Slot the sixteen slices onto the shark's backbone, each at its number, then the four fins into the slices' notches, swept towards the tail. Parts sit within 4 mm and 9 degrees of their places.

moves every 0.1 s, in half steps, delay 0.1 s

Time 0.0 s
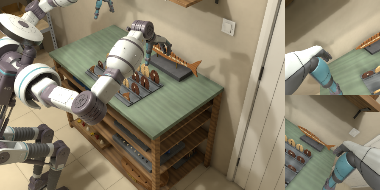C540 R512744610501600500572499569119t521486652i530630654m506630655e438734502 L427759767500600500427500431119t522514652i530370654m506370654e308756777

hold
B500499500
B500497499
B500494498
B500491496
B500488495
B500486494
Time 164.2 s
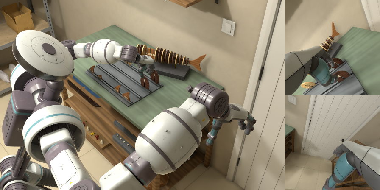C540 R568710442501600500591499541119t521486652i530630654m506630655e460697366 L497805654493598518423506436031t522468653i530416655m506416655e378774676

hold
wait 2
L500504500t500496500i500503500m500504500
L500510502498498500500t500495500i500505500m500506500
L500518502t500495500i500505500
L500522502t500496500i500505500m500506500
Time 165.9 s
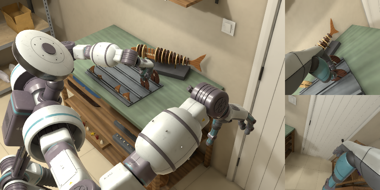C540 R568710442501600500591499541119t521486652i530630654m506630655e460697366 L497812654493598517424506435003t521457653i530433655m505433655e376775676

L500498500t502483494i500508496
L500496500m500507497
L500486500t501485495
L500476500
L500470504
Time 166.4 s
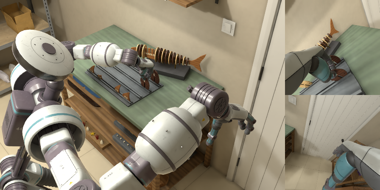C540 R568710442501600500591499541119t521486652i530630654m506630655e460697366 L497811654493598517424506435001t522455653i530433653m505433655e376775676

L498466510500502500500
L490456524500508500500
L482446536500516500500
L474434548500526500500
L472426556500534500500
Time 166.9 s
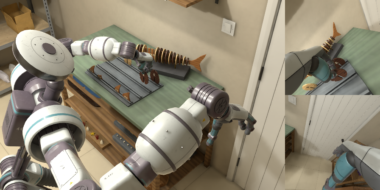C540 R568710442501600500591499541119t521486652i530630654m506630655e460697366 L495801659494598518420506440001t522455653i530433654m505434655e372770678

L476428558500538500500e426440512
L480438558498540500500
L486446558498540500500
L492452562498538500500
L498460564500538500500
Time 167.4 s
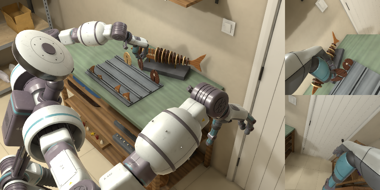C540 R568710442501600500591499541119t521486652i530630654m506630655e460697366 L490784673500598519405506470001t522455653i530433654m505434655e355757680

L500464566500538500500
L504468566500538500500
L508470570500538498500
L512478574500540498500
L516482576500540500500
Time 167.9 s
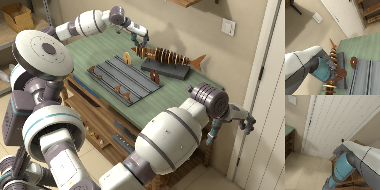C540 R568710442501600500591499541119t521486652i530630654m506630655e460697366 L491774691507598518400506504001t522455653i530433654m505434655e353754680

L522486582500538502500
L526492586500536502500
L528498580500530500500e576506500
L528504572502524500500e572500498
L522510554502514500500
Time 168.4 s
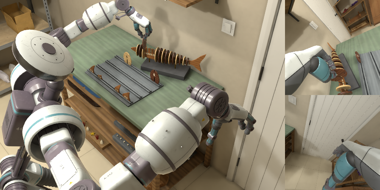C540 R568710442501600500591499541119t521486652i530630654m506630655e460697366 L497771712512598513407507537001t522455653i530433654m505434655e368757681

L516514536502506500500
L508516520
L502516508
L498510500
L498504498502500500500
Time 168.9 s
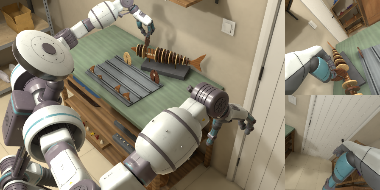C540 R568710442501600500591499541119t521486652i530630654m506630655e460697366 L500775720513598513410506543001t522455653i530433654m505434655e377757680

hold
L500500500
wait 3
L500500500500502500500
L502502500502504502500
L502504500502506502500
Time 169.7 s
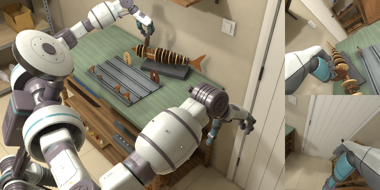C540 R568710442501600500591499541119t521486652i530630654m506630655e460697366 L500775720513598514410506543001t522455653i530433654m505434655e377758680

L502504500502506500500
L502506500502506500500
L500512500
L500524500
L500534500
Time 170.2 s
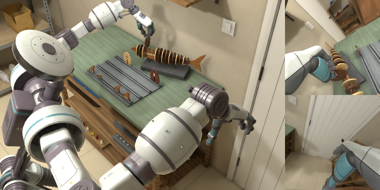C540 R568710442501600500591499541119t521486652i530630654m506630655e460697366 L501777720513598515412505548001t522455653i530433654m505434655e378758680

L500534500
L500530500
L500526500
L500524500
L500522500
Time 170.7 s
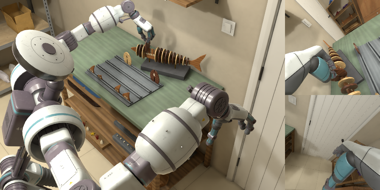C540 R568710442501600500591499541119t521486652i530630654m506630655e460697366 L501785720513598515412505548001t522455653i530433654m505434655e376761680

L500522500
L500522500t500485495i499507498m501507496
L500522500
L498522500
L498522500e494498502
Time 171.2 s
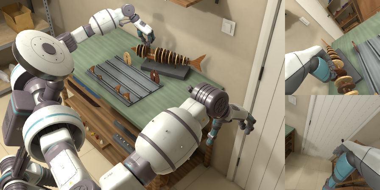C540 R568710442501600500591499541119t521486652i530630654m506630655e460697366 L501791720513598515412505548001t522455653i530433654m506434654e376764679

L500518502e496500500
L500512502e498502500
L500508500
L500504500
hold
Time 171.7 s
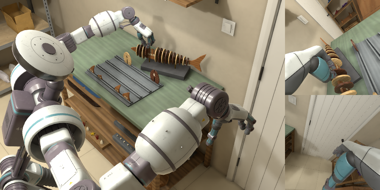C540 R568710442501600500591499541119t521486652i530630654m506630655e460697366 L500795720513598515412505548001t522455653i529433654m506434654e375764679

hold
Lt500488497i500506498m500505498
L500502500t500496499i500502499m500502499
Lt500501500i500499500m500499500
hold
Lt500501500i500499500m500499500
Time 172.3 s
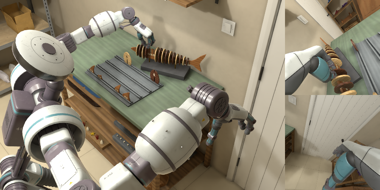C540 R568710442501600500591499541119t521486652i530630654m506630655e460697366 L501796720513598515412505548003t522456653i530431654m506433655e375764679

L500496500t500501500i500499500
L500484500t500504500i500497500m500497500
L500472500t500508500i500492500m500491499
L500464500t500511500i500489500m500487500
L496466500t500510500i500489500m500487500
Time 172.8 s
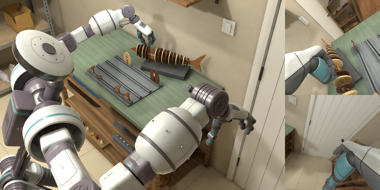C540 R568710442501600500591499541119t521486652i530630654m506630655e460697366 L500792721513598515412505548014t522461653i530426654m506427654e375763679

L486480500500496500500t500506500
L476496502500490500500t500501500
L466504504500480500500
L462504504500472500500
L460500504500468498500
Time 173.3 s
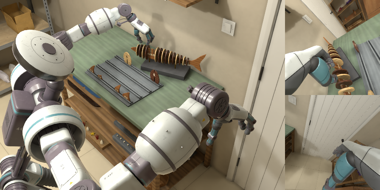C540 R568710442501600500591499541119t521486652i530630654m506630655e460697366 L495789721511598517408504538031t522468653i530417654m505416654e369761680

L462502502500464498500
L464502500500464498500
L468502500498464500500
L468504502498464500500
L470506504500464498500
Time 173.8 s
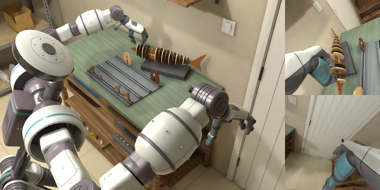C540 R568710442501600500591499541119t521486652i530630654m506630655e460697366 L485789722506598519400505507031t522468653i530417654m506416654e353757680

L470508502500464498500
L470508500500462500500
L470510500500462500500
L472514500500464500500
L472516500500464500500e472482496
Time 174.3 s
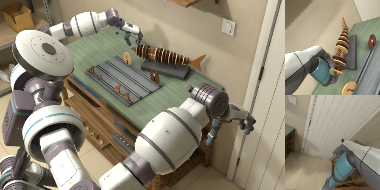C540 R568710442501600500591499541119t521486652i530630654m506630655e460697366 L477792722500598520404506473031t522468653i530417654m506416654e342753679

L472520500500464500500
L472522500500464498500
L476526498500466500500
L480528498500472500500
L484528498500478500500
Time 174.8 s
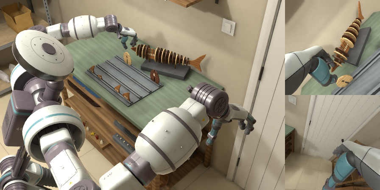C540 R568710442501600500591499541119t521486652i530630654m506630655e460697366 L470797722495598518417506444031t522468653i530417654m506416654e337750678

L488528498500484500500
L490528498500490500500
L494526498500494502500
L498518500
L502510500500500500500
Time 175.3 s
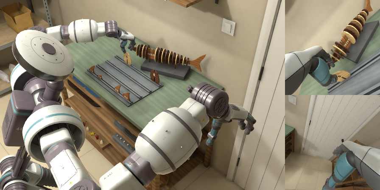C540 R568710442501600500591499541119t521486652i530630654m506630655e460697366 L467804721492598517424506435031t522468653i530417654m506416654e336751678

hold
hold
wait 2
L500504500t500497500i500503500m500504500
L500510502t500495500i500504500m500505500
L498518502i500504500m500505500
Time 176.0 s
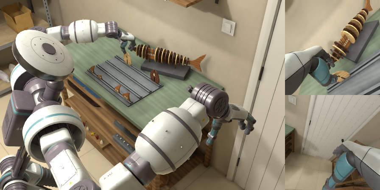C540 R568710442501600500591499541119t521486652i530630654m506630655e460697366 L467805721493598518424506436030t522467653i530417654m506417655e336751678

L498522502t500496500i500504500m500505500
L500524502498500498500t500497500i500504500m500505500
L500520500t500497500i500504500m500505500
L500514500t500497500i500504500m500505500
L500508500t499497500i500504500m500505500
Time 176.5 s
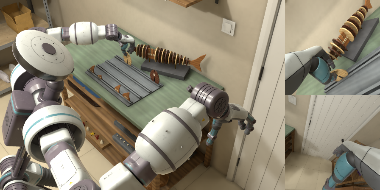C540 R568710442501600500591499541119t521486652i530630654m506630655e460697366 L467811722493598517424506436016t522461653i530424654m506425655e336752678

Lt499497500i500505500m500505500
Lt500496500i500505500m500505500
Lt500496500i500505500m500506500
Lt500496500i500505500
Lt500501500i500505500m500500499
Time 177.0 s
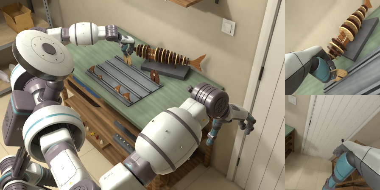C540 R568710442501600500591499541119t521486652i530630654m506630655e460697366 L467812722493598517424506436004t521457653i530431655m505432655e336752678

Lt501494498i500503498m501502498
L500500500t501487496i500505497m501504497
L500496500t502482494i500507496m501506497
L500486500i500508497
L500476500t501485495
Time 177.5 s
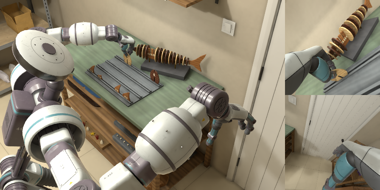C540 R568710442501600500591499541119t521486652i530630654m506630655e460697366 L467811722493598517424506436001t522455653i530433654m506433654e336752678

L500472494i499509497
L502470486500502500500
L506464468500510502500
L510458450500518502500
L514452438500528500500
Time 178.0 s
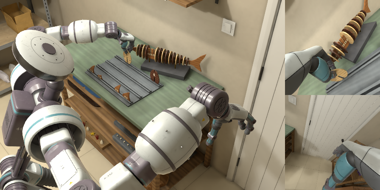C540 R568710442501600500591499541119t521486652i530630654m506630655e460697366 L468804718494598517422506438001t522454653i529433654m506433654e336750678

L520446436500534500500
L526444442500538500500
L530448450498538500500
L532450458498538500500
L536452464498540500500e526504506
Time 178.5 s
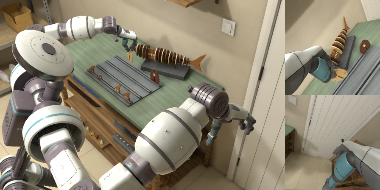C540 R568710442501600500591499541119t521486652i530630654m506630655e460697366 L473790703499598519407506463001t522454653i529433654m506433654e335748678

L542452474498540500500e538508508
L546454482500538500500
L550458494500538500500
L552460506498538500500
L554464520498538500500
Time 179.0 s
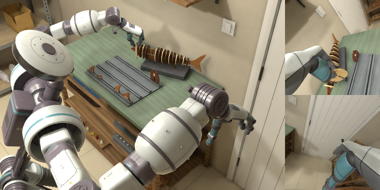C540 R568710442501600500591499541119t521486652i530630654m506630655e460697366 L484778697505598519400506498001t522454653i529433654m506433654e346752680

L556470532500538500500
L556478548500538500500
L554486558500536500500
L548494564502530500500
L540502562502524500500
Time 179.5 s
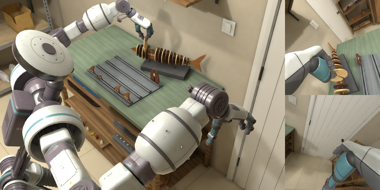C540 R568710442501600500591499541119t521486652i530630654m506630655e460697366 L499771707511598514405506532001t522454653i529433654m506433654e369757681

L526508550502514500500
L516512536502506500500
L506516520
L500514506
L498510500
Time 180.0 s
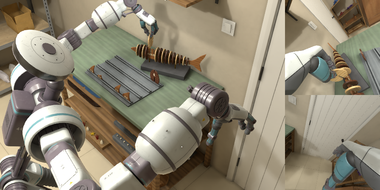C540 R568710442501600500591499541119t521486652i530630654m506630655e460697366 L506773718513598513410506544001t522454653i529433654m506433654e383758679

hold
hold
hold
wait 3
L500502500500504500500
L502504498500506500500
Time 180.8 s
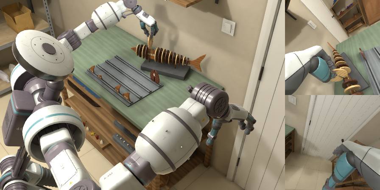C540 R568710442501600500591499541119t521486652i530630654m506630655e460697366 L506774718513598514410506543001t522454653i529433654m506433654e382759679

L502508498500506500500e498496500
L500512498502504500500
L498522500
L500532500
L500536500
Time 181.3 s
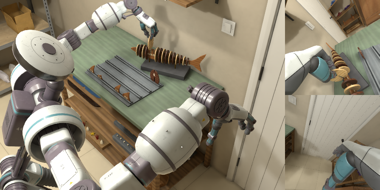C540 R568710442501600500591499541119t521486652i530630654m506630655e460697366 L506777718514598514412506547001t522454653i529433654m506433654e382759679

L500532500
L500528500
L500524500
L500522500
L500522500t502485495i500509496m500505498
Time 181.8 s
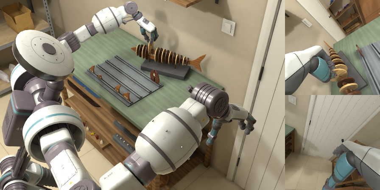C540 R568710442501600500591499541119t521486652i530630654m506630655e460697366 L506786718514598514412506547001t522454653i529433654m506433654e380762679

L500524500
L500524500
L500522500
L500520500
L500518500
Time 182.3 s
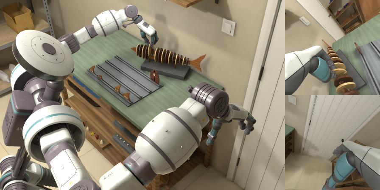C540 R568710442501600500591499541119t521486652i530630654m506630655e460697366 L506792718514598514412506547001t522454653i529433654m506433654e380765679

L500514500
L500508500
hold
hold
hold
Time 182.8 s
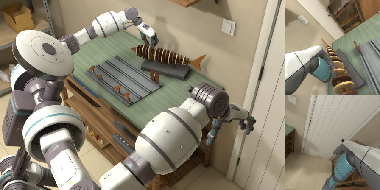C540 R568710442501600500591499541119t521486652i530630654m506630655e460697366 L506795718514598514412506547001t522454653i529433654m506433654e379766678

L500500500t501493498i500504498m500503499
L500502500t500499500i500501500m500501500
Lt500501500i500499500m500499500
hold
L500498500t500501500i500499500m500499500
L500494500t500501500i500499500m500499500
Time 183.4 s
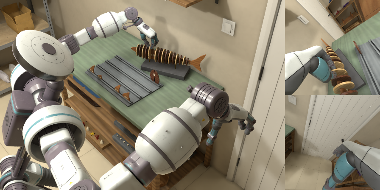C540 R568710442501600500591499541119t521486652i530630654m506630655e460697366 L506795718514598514412506547004t522456653i530431654m506432655e379766678

L500482500t500505500i500495500m500494500
L500470500t500510500i500491500m500489500
L500464498t500512500i500488500m500486500
L502470494t500508500i500490500
L506484478500494500500t500503500e488492502
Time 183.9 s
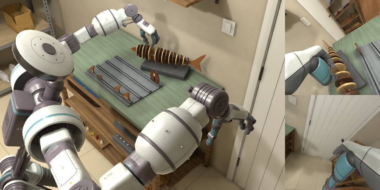C540 R568710442501600500591499541119t521486652i530630654m506630655e460697366 L506789718514598514412506547026t522467653i530420654m506419655e380764679

L512500460500484500500e478494504
L514510448500474500500
L514512442500466498500
L514512442500462498500
L512512448500462498500
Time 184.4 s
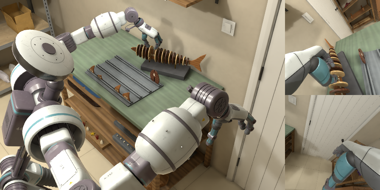C540 R568710442501600500591499541119t521486652i530630654m506630655e460697366 L509789706511598517404506527031t522468653i530416654m506416655e375764679

L514514450498462498500
L512514452498462500500
L510514454500460500500
L510514456500460500500
L510514456500462498500
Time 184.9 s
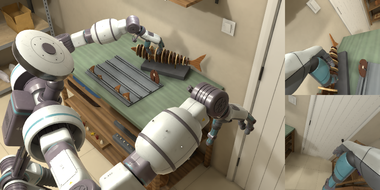C540 R568710442501600500591499541119t521486652i530630654m506630655e460697366 L512793694504598519400506492031t522468653i530416654m506416655e372765679

L508514456500462500500
L506518454500460500500
L506520452500460500500
L506520450500462500500e538516492
L504520450500462502500e544516490
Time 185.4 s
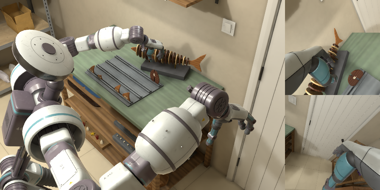C540 R568710442501600500591499541119t521486652i530630654m506630655e460697366 L513797682498598519410506458031t522468653i530416654m506416655e378769678

L502520448500466502500e542518488
L502518452500472500500e536518488
L500518456500482500500
L498520464500488502500
L498518480
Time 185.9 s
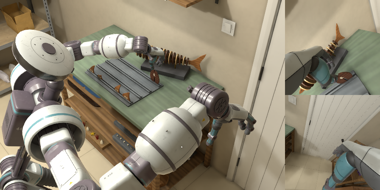C540 R568710442501600500591499541119t521486652i530630654m506630655e460697366 L513802669494598518423506437031t522468653i530416654m506416655e387774675

L500516494
L500510500
hold
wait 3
L502506502t500497501i500502501m500504500
L502512504t500495501i500503501m500505500
